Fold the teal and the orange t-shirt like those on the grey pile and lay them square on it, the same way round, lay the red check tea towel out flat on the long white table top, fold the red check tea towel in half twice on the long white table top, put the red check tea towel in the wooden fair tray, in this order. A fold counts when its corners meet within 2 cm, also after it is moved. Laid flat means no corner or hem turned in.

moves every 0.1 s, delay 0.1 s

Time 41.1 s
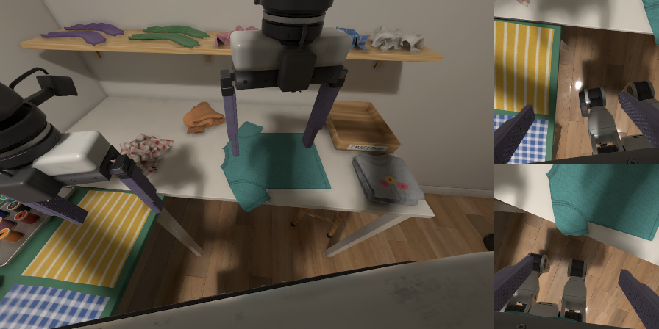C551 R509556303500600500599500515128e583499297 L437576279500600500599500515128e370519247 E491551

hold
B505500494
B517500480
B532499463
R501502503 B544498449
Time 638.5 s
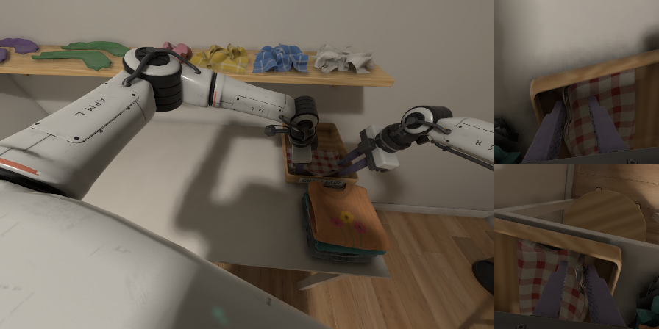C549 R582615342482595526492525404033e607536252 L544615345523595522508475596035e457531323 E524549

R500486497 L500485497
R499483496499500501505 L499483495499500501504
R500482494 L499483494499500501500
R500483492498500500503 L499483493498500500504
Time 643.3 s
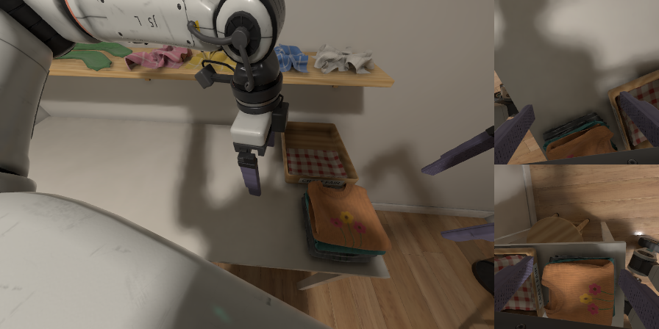C549 R592574287495599516471514405128e625516208 L507574310513599510529486595128e425507319 E524549

hold
hold
hold
hold
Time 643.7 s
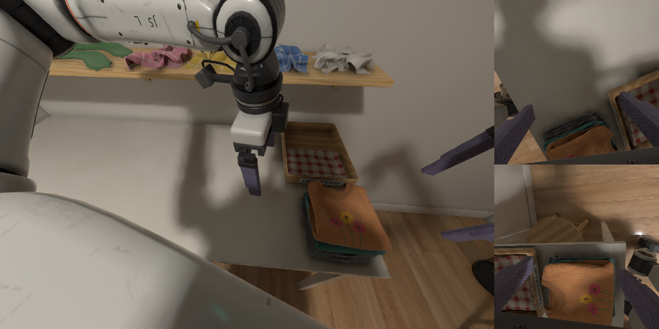C549 R592574287496599516471514405128e625516208 L507574310513599510529486595128e425507319 E524549

hold
hold
hold
hold
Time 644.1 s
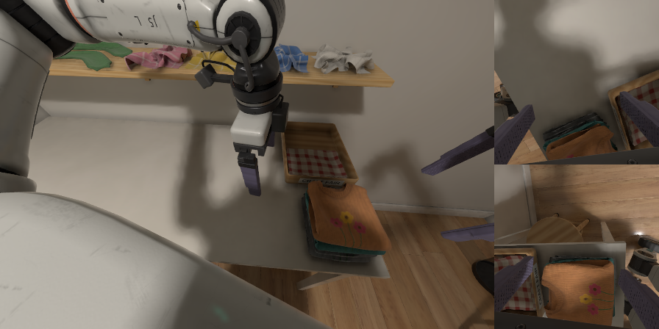C549 R592574287496599516471514405128e625516208 L507574310513599511529486595128e425507319 E524549

done
